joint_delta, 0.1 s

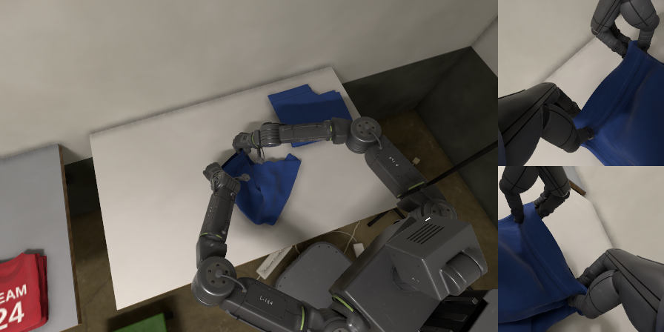R joints 88 19 -94 70 71 -50 31, 663 -15 60, 3 1 -100, 88 47 4, 1, tips 13 25 103, 18 39 104, 3 38 105, -11 38 102, -23 70 92. L joints 105 30 -120 87 68 -42 61, 643 115 61, 5 -1 -100, -98 20 -5, 0, tips 14 -26 103, 17 -38 104, 4 -37 105, -10 -38 102, -24 -73 93. Torso joints 616. Base. Camera 276 303 1080, 29 -27 -92, -67 -74 1

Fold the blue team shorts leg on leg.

R505505501509497498505499t506540476i496477485m502487492r500500500l500500500 L513500490508500503509500t505461477i497522486m501511493r500499500l500499500 T501
